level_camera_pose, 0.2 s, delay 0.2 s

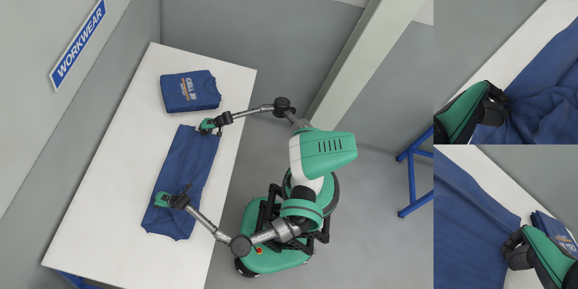R 150 1783 1159, 0 100 0, -97 0 25, 0, tips 15 52 119, 20 57 125, 4 54 123, -13 52 122, -28 54 109. L -64 1769 717, -7 100 4, 88 8 -47, 0, tips 18 -46 121, 21 -60 126, 5 -53 124, -13 -52 122, -28 -53 109. Base. Camera 2623, 10 85 52, 99 -12 0
R537946540500600500403500525000t500500500i500500500m500500500r500500500l500500500 L484942429493600504588508453000t500500500i500500500m500500500r500500500l500500500 B500500500

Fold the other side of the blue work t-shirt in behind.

R538946540t503514492i500484493m500495498l500501500 L484942429492600504588509453035t497525503i500489498m500482501r500481500l501483500
